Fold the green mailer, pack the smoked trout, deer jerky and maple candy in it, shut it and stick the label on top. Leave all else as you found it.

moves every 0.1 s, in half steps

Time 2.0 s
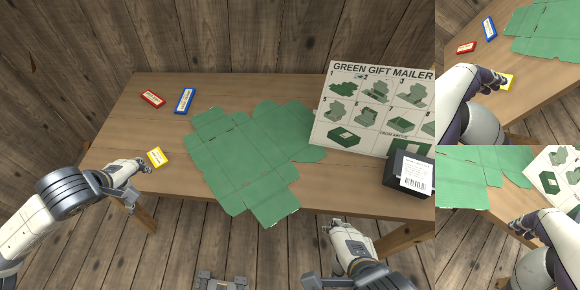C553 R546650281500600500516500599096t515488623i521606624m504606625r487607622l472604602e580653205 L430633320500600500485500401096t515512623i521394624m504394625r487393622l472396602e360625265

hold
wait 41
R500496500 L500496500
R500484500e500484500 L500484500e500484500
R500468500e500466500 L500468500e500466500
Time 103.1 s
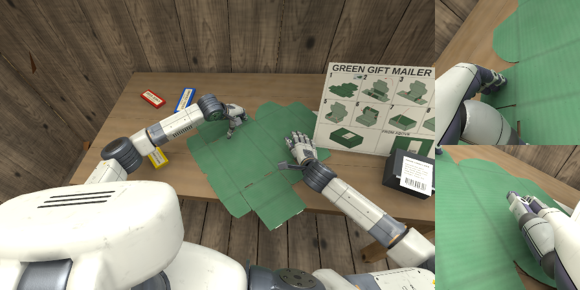C553 R547689373482593532523472593029t556604574i527643597m505653602r482645597l459623585e596645266 L497681410503600503436504424096t521510622i521394624m503395626r488393622l472396602e406643355

Rl490500498 Lm500507502
hold
Rl490499498 Lm500506502
Rl490499498
Lm500506502
Rl490500498
Rl490499499 Lm500506502
Rl491500498
Lm500505502
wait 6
Lm499505502
Lm499504502
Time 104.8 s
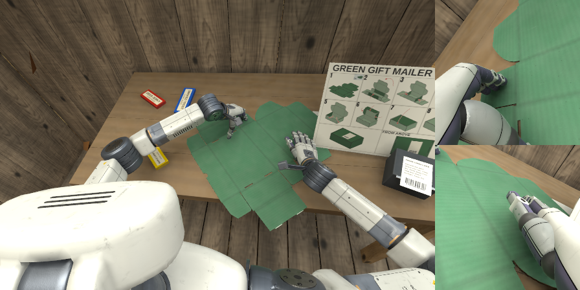C553 R547689373482593533524472593029t556604574i527643597m505653602r482645597l461623585e596645265 L497681410503600502436503423096t521510623i521394624m504394625r488393622l472396602e406643355

hold
hold
Lt492499500
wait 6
Lm499504502
hold
hold
hold
hold
Lm498503501
hold
hold
hold
hold
hold
Lm498504502
hold
hold
hold
Lm498503503
R508508510
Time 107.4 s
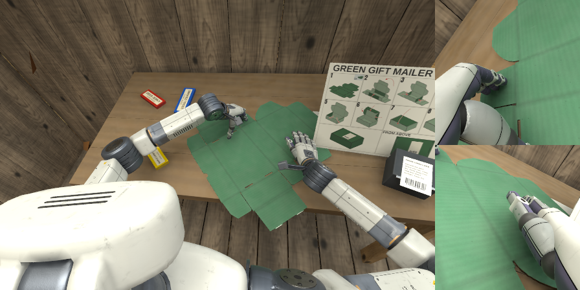C553 R547689373482593533524472593029t556604574i527643597m505653602r482645597l461623585e596645265 L497681410503600502435503424096t521509623i521394624m504394625r488393622l472396602e407643355

R489500521
R467490534l491501497
R456478543l494501497
R455464550l503500501 L483554508m499503502
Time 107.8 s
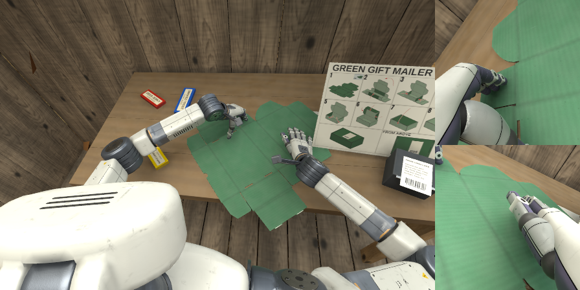C553 R542686377482593533527473592029t556604574i527643597m505653602r482645597l451623583e593650272 L497681410503600503435504424096t520510623i521394624m503394626r488393622l472396602e406643355

R477446556l506499502e484502559 L478550510t493498500
R498430560499504502500l507499502e490486557 L472546511m499503501
R508420562500506500500l505500501 L468540513t493497500m499504501
R508418562500506500500 L468536513
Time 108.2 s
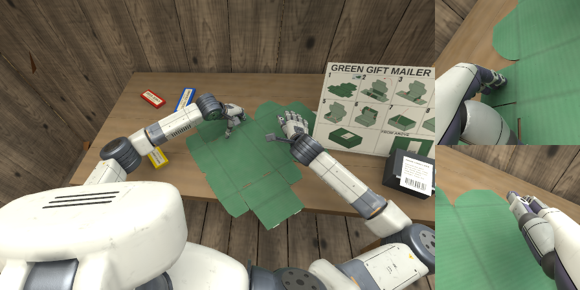C553 R540671388482593533529473592029t556604574i527643597m505653602r482645597l459623585e590649284 L495681411502600502435503424096t519510623i521394624m505391625r488393622l472396602e404643355

R508420562498506499500 L475534513m498506502
R508420562498506499500 L483534508m498507502
R509422560500506500500 Lm498508502
R511420561 Lt496497500
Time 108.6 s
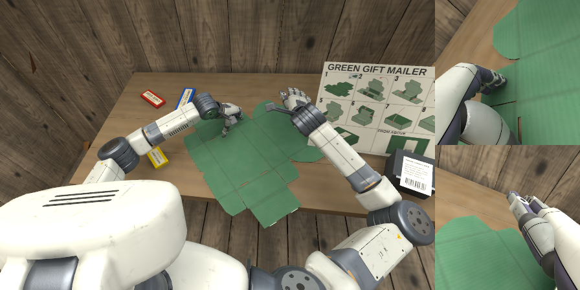C553 R541654400484593533533473591029t556604574i527643597m505653602r482645597l460623585e586644297 L493681412502600502435503424096t516511622i521394624m504391625r488393622l472396602e403643355

R511420561500506500500e476460558 Lt499497500m498509502
R508428555500506500500 Lt497497501m499509502
R505456536 Lt498497501m499510502
Lt502497501
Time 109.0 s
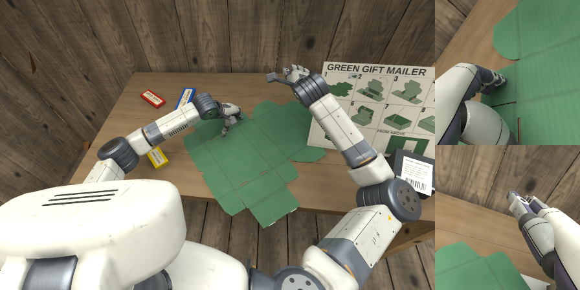C553 R543639410484593534536473590029t556604574i527643597m505653602r482645597l460623585e581637307 L493681412502600503435503424096t515512622i521394624m503392625r488393622l472396602e403643355

Lt499496501
R501506506 Lt500496501m500510503
Lt502496501
Lt498496501
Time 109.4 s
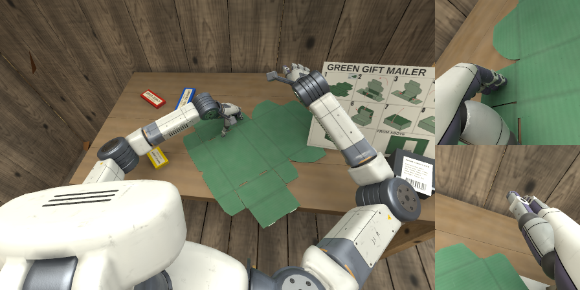C553 R543639410485593534536473589029t556604574i527643597m505653602r482645597l460623585e581637307 L492681412502600503435504424096t515512622i521394624m503393625r488393622l472396602e403643355

Lt498496501
Lm500510502
Lt498496501
Lt500496501m501509502
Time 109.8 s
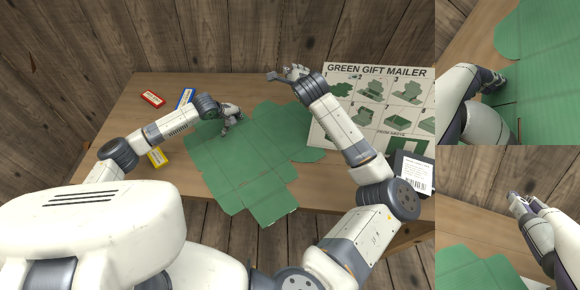C553 R543639410485593534536473589029t556604574i527643597m505653602r482645597l460623585e581637307 L493681412502600503435504424096t515512622i521394624m503394625r488393622l472396602e402643355

Lt499496501
Lt500496501
Lt498496501
R504506505
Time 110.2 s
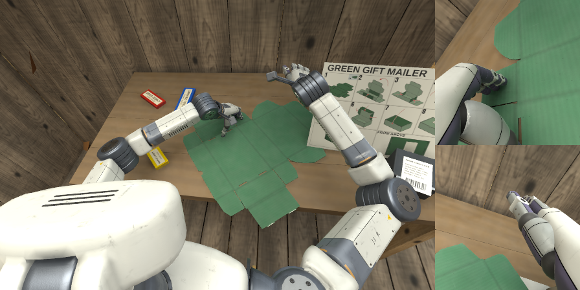C553 R543639410485593534536473589029t556604574i527643597m505653602r482645597l460623585e581637307 L492681412502600503435504424096t515511621i521394624m504394625r488393622l472396602e402643355

R517506506 L494540501t500496501
R533508507500502500500 L494546501t503497501
R536508506 L493552500t498496502
R528508504 L493558500t499496502m500507503
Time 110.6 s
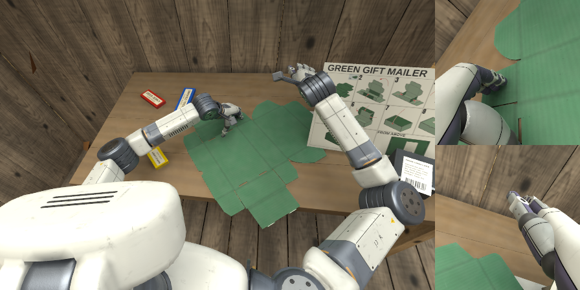C553 R548639410485593535536473589029t556604574i527643597m505653602r482645597l460623585e582637305 L493681412503600504435505424096t514513621i521394624m504395625r488393622l472396602e403643355

R523508500 L490558501t498495502
R524510499 L486560503m501506503
R531510500 L482560505t500495501m501506503
R537512497 L480560506t499495501m500506503
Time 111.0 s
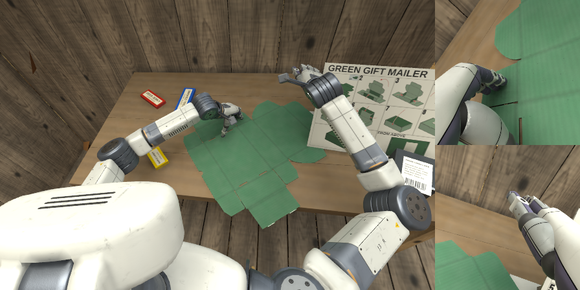C553 R551639408485593534534472590029t556604574i527643597m505653602r482645597l466622586e584637303 L492681413503600503435504424096t515512622i521394624m505394625r488393622l472396602e403643355

R544512497l495501499 L479560508
R547514496498506503500 L479562508t496496501
R543512499l490500499 L479562508t496497500m497507502
Rl489500499 Lt494497500
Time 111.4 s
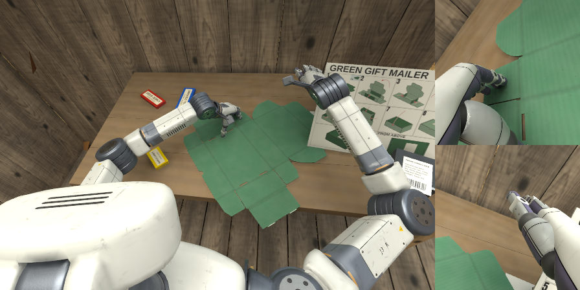C553 R554640407487593533531472591029t556604574i527643597m505653602r482645597l469622587e586637300 L491681413504600503435504424096t520510623i521394624m508392625r488393622l472396602e402643355

Rl487501497
Rl486501497 Lm496509503
Rl485501496 Lm495509503
R535510505l484502495 Lm495510503
Rl483502495 Lm495510503
Rl482502495 Lm494511503
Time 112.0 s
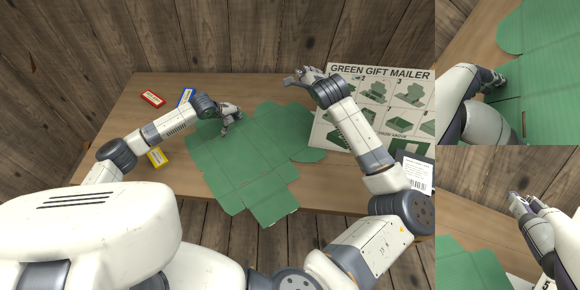C553 R554640406487594533530472591029t556604574i527643597m505653602r482645597l469621587e586637300 L491681413504600502435504424096t520509623i521394624m507391625r488393622l472396602e402643355

Rl481502495
Rl480502495 Lm493512502
Rl479502494 Lm493513502
Rl479501494
Rl479501494 Lm495513502
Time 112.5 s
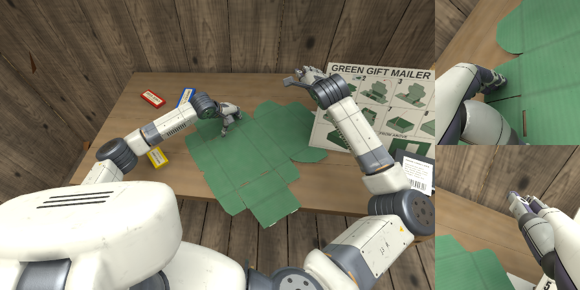C553 R554640407487594533530472591029t556604574i527643597m505653602r482645597l465623585e586637300 L491681413504600502435504424096t521509623i521394624m503393625r488393622l472396602e402643355

Rl479500495 Lm496512503
Rl479499495
Rl479499494
Rl479499494 Lm498511503
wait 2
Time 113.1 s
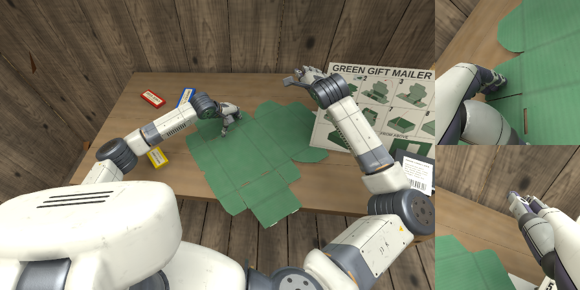C553 R554640407487594533529472591029t556604574i527643597m505653602r482645597l460624584e586637300 L491681413504600502435504424096t521509623i521394624m502394625r488393622l472396602e402643355

Lm498511503
Lm499511503
hold
hold
Rl483498496
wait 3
Rl484499496
hold
Rl484498497
hold
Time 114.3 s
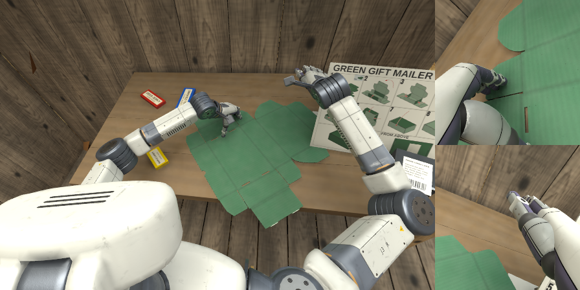C553 R554640407487594533530472591029t556604574i527643597m505653602r482645597l459624584e586637300 L491681413504600502435504424096t521510623i521394624m504393625r488393622l472396602e402643355

Lt492498500
Rl485498497 Lm498513503
hold
Rl485498497
Rl485498497 Lm497513502
hold
Rl486499497
Rl486499498 Lm497514503
hold
Rl486498498
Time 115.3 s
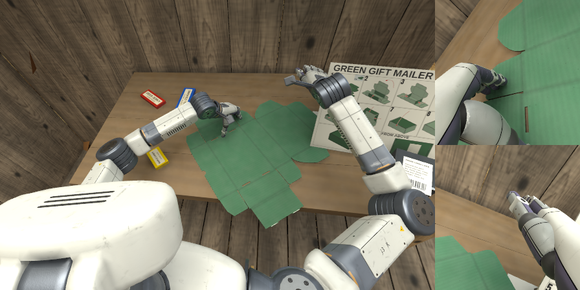C553 R555640407487594533530472591029t556604574i527643597m505653602r482645597l459623586e586637300 L491681413504600502435504424096t521510623i521394624m505393625r488393622l472396602e402643355

Rl487498498
hold
Lm496515503
Rl487499497
hold
Rl487499497
hold
Rl487500497
Lm496516503
Rl488499498
Rl488499497
Rl488499497
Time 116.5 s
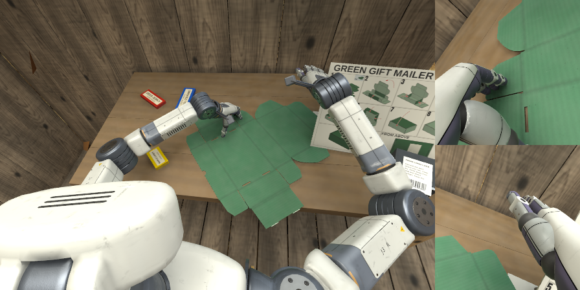C553 R555640407487594533530472591029t556604574i527643597m505653602r482645597l461623585e586637300 L491681413504600502435504424096t520511622i521394624m504393625r488393622l472396602e402643355

Rl487499498 Lm497517503
Rl487499498
hold
Rl487500497
Rl487499497
hold
Lm497518503
Rl487499498
Rl487500497
Rl487499498
Rl487499498
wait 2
Lm496519503
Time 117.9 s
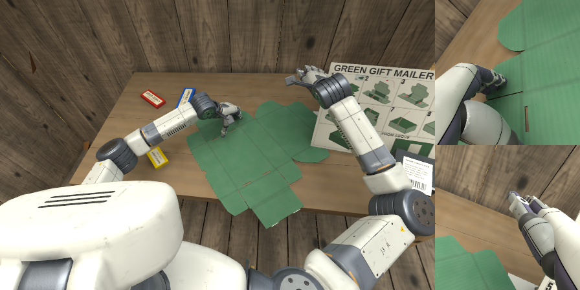C553 R555640407486593533531472591029t556604574i527643597m505653602r482645597l461623585e586637300 L492681413504600503435505425096t520512622i521394624m504393625r488393622l472396602e402643355

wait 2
Lm498516502
hold
Lm498515502
R516510505
R493506515500516507500 Lm498514503
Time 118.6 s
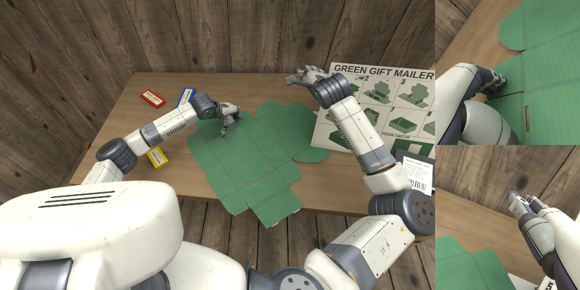C553 R555640407486593533531472591029t556604574i527643597m505653602r482645597l461623585e586637300 L491681413504600503435505424096t520512622i521394624m503396625r488393622l472396602e402644355

R471506517 Lm499514503
R454506509499512506500l490498498 Lm499513503
R455512486494504501500l496499499 L483550504
R475524449490496494500l505500501e520496472 L486526503494500506500m500512503e496498500
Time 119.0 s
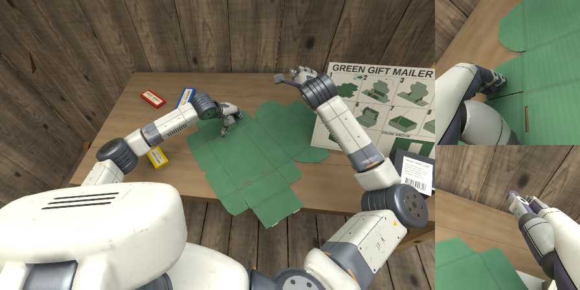C553 R547640406487594532536474590029t556604574i527643597m505653602r482645597l448621583e583638304 L491681413503600503435504424096t519513622i521394624m503396625r488393622l472396602e402644355

R500534417486490489500l510501502e540492440 L492500502495500504500m500512503e495486504
R513534400484488488500l510501502e543492428 L497474501496500502500t495496501m500511502
R512532394481486488500l506501501e541490424 L504452498498502499500t499499501m500506501
R510530393481486488500e539480423 L508434495t502503501m501494499
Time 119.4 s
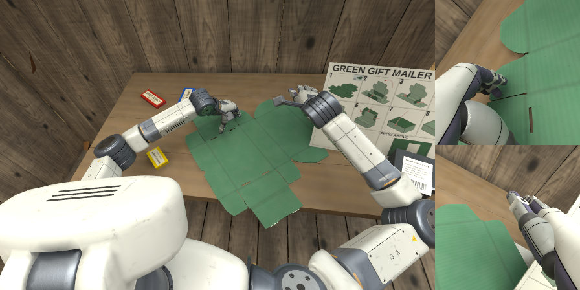C553 R548646390493597523529480594029t556604574i527643597m505653602r482645597l458623585e591636291 L490678413502600502435503424093t513508623i521394624m503406628r488393622l472396602e400640356

R513532393481486488500l501500500 L507442497501500498500t501504500m501489498
R521532398483488489500l501500500 L504468498501500498500m501490498
R535532406482490491500 Lt501502500
R550534416482492496500 Lm500497499
